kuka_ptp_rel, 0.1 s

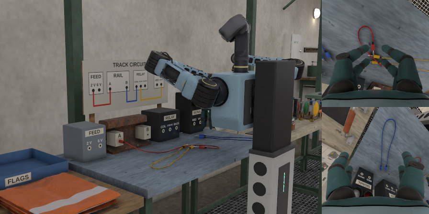R joints 53 111 -34 128 113 -98 -101, 298 -392 224, 1 -1 -100, -58 82 -1, 112, tips 19 -66 131, 19 66 131, -19 66 131, -19 -66 131. L joints 115 5 -100 120 108 -72 45, 245 -44 123, 1 0 -100, -43 90 -1, 25, tips 19 21 131, 19 -21 131, -19 -21 131, -19 21 131. Torso joints 648. Base. Camera -745 1397 467, 66 -74 -14, -74 -67 0

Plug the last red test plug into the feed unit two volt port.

R: PTP_REL {A1 0.23, A2 0.14, A3 0.45, A4 0.68, A5 0.34, A6 -0.21, A7 0.65}
L: PTP_REL {A1 0.21, A2 0.58, A3 0.10, A4 0.95, A5 -0.14, A6 0.19, A7 0.41}
L: GRIP(25.5)
SET_base({forward 0.5, left -0.9, turn_left -0.02})
